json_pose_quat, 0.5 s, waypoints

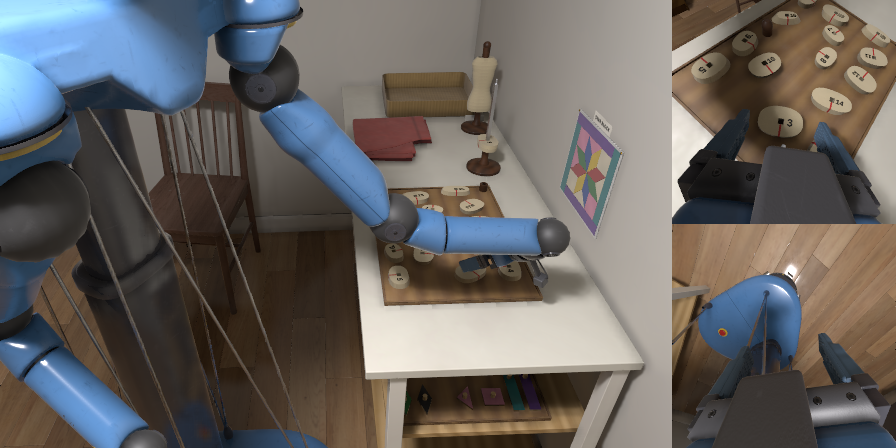R 92 -217 692, 0 0 -100, -27 -96 0, 94. L 410 547 874, -63 33 -71, 46 89 0, 94. Base. Camera 598 -469 1683, -40 71 -58, 88 48 -3
{"right": {"position": [0.092, -0.217, 0.692], "rotation": [0.001, -0.991, 0.135, 0.001], "gripper": 0.094}, "left": {"position": [0.410, 0.547, 0.874], "rotation": [0.371, -0.221, -0.897, -0.092], "gripper": 0.094}, "base": [0.000, 0.000, 0.000]}

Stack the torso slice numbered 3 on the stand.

{"right": {"position": [0.092, -0.216, 0.692], "rotation": [0.000, -0.991, 0.135, 0.000]}, "left": {"position": [0.388, 0.559, 0.837], "rotation": [0.371, -0.225, -0.896, -0.093], "gripper": 0.091}}
